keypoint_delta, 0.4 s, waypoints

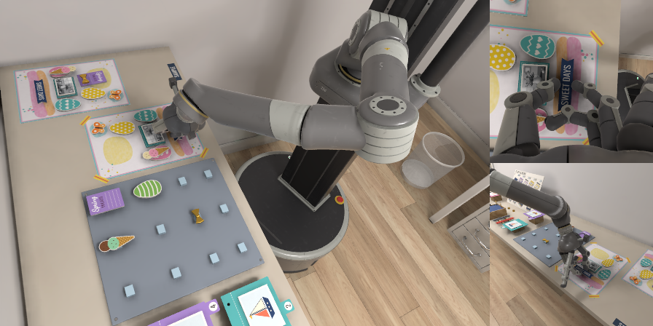R -67 784 688, -20 86 47, 89 -4 44, 20, tips 0 -33 176, 30 126 155, 0 10 176, -30 -25 119. Camera 1631, 14 80 59, 98 -18 0

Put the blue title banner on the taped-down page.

R500500499496500498504500502t500500499i500500500m500503500r500500500
